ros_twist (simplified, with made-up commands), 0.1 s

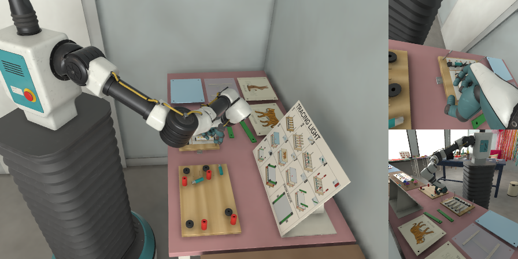R 317 -480 70, 0 1 -100, 15 99 1, 12, tips 17 28 107, 18 66 108, 6 43 74, -10 40 66, -21 39 59. Base. Camera -586 -843 906, 70 35 -62, 45 -89 1

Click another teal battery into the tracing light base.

twist: {linear: {x: -0.074, y: -0.075, z: 0.000}, angular: {x: 0.00, y: -0.01, z: 0.73}}
gripper: {position: 0.012}
thumb: {thumb_x: 0.000, thumb_y: 0.000, thumb_z: 0.000}
index: {index_x: 0.000, index_y: 0.000, index_z: 0.000}
middle: {middle_x: 0.000, middle_y: 0.000, middle_z: 0.000}
ring: {ring_x: 0.000, ring_y: 0.000, ring_z: 0.000}
little: {little_x: 0.000, little_y: 0.000, little_z: 0.000}
cmd_vel: {linear: {x: 0.000, y: 0.000}, angular: {z: 0.00}}
